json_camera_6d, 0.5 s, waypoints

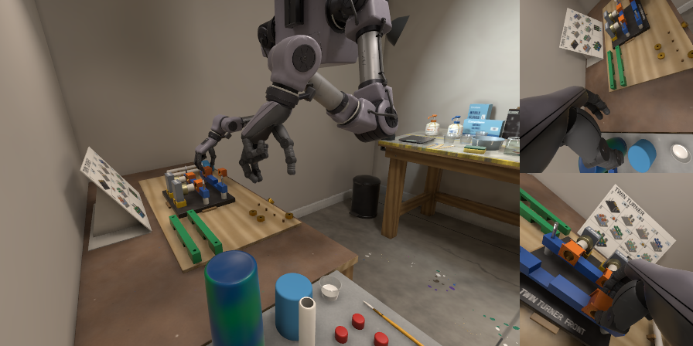R -249 -25 1172, 3 94 33, -84 21 -50, 26, tips 15 26 124, 22 68 125, 5 67 125, -12 43 57, -28 40 52. L 27 -1 520, 21 98 -3, 85 -20 -49, 65, tips 15 -7 125, 24 -86 125, 5 -87 125, -11 -40 66, -27 -37 60. Base. Camera 466, -5 -95 -32
{"right": {"position": [-0.249, -0.025, 1.172], "rotation": [0.543, 0.261, -0.798, -0.839, 0.206, -0.503], "gripper": 0.026, "thumb": [0.015, 0.026, 0.124], "index": [0.022, 0.068, 0.125], "middle": [0.005, 0.067, 0.125], "ring": [-0.012, 0.043, 0.057], "little": [-0.028, 0.040, 0.052]}, "left": {"position": [0.027, -0.001, 0.520], "rotation": [0.484, -0.081, 0.872, 0.849, -0.198, -0.490], "gripper": 0.065, "thumb": [0.015, -0.007, 0.125], "index": [0.024, -0.086, 0.125], "middle": [0.005, -0.087, 0.125], "ring": [-0.011, -0.040, 0.066], "little": [-0.027, -0.037, 0.060]}, "base": [0.000, 0.000, 0.000]}

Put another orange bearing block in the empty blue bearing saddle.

{"right": {"position": [-0.247, -0.020, 1.175], "rotation": [0.542, 0.256, -0.800, -0.840, 0.186, -0.510], "gripper": 0.011, "thumb": [0.019, 0.056, 0.113], "index": [0.021, 0.053, 0.121], "middle": [0.005, 0.053, 0.119], "ring": [-0.012, 0.043, 0.057], "little": [-0.028, 0.040, 0.051]}, "left": {"position": [0.027, -0.001, 0.520], "rotation": [0.484, -0.081, 0.872, 0.849, -0.198, -0.490], "gripper": 0.065, "thumb": [0.015, -0.007, 0.124], "index": [0.024, -0.086, 0.126], "middle": [0.005, -0.088, 0.125], "ring": [-0.011, -0.040, 0.065], "little": [-0.027, -0.037, 0.060]}, "base": [0.000, 0.000, 0.000]}
